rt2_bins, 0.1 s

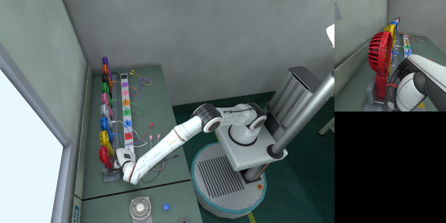R 844 -22 60, 49 -14 -86, -20 -98 4, 0, tips 23 55 152, 26 81 156, 9 64 89, -14 61 79, -31 59 72. Base. Camera 663 539 1137, -15 -62 -77, -97 25 -1

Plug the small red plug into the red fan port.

0 129 128 128 128 128 128 255 128 128 128 128 128 128 128 128 128 128 128 128 128 128 128 128 128 128
